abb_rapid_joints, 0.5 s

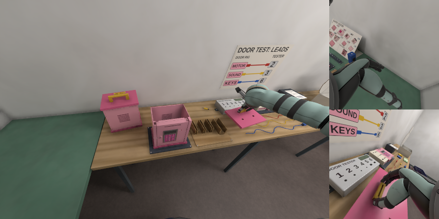R joints 60 87 -58 86 78 -86 140, 562 -564 112, 31 3 -95, 11 -99 0, 42, tips 11 12 104, 20 66 105, 6 67 105. L joints 30 132 9 128 -144 142 -38, 363 439 411, 73 47 -50, 66 -67 33, 81, tips 13 10 103, 18 -89 104, 3 -89 105. Torso joints 206. Base. Head -10 32. Camera 172 -17 528, 73 -15 -67, -17 -98 3
T_ROB_R: MoveAbsJ [60.2,86.6,-58.1,86.1,77.5,-86.1,139.6], vmax, fine, tool0;
T_ROB_R: g_MoveTo 42.0;
T_ROB_R: Set_thumb [10.5,11.6,104.3];
T_ROB_R: Set_index [20.3,65.8,105.1];
T_ROB_R: Set_middle [6.0,66.6,105.3];
T_ROB_L: MoveAbsJ [29.5,131.9,9.4,127.7,-143.9,142.2,-37.6], vmax, fine, tool0;
T_ROB_L: g_MoveTo 80.6;
T_ROB_L: Set_thumb [12.7,10.3,103.3];
T_ROB_L: Set_index [17.8,-89.0,104.3];
T_ROB_L: Set_middle [3.4,-89.5,105.3];
Set_torso [205.5];
Set_base [0.0,0.0,0.0];
Set_head [-10.0,31.9];

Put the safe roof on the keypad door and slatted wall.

T_ROB_R: MoveAbsJ [57.9,93.7,-55.0,98.2,77.3,-74.9,124.1], vmax, fine, tool0;
T_ROB_R: g_MoveTo 27.1;
T_ROB_R: Set_thumb [12.9,39.5,97.4];
T_ROB_R: Set_index [18.8,51.6,102.4];
T_ROB_R: Set_middle [5.2,51.7,101.2];
Set_base [0.0,0.2,0.0];
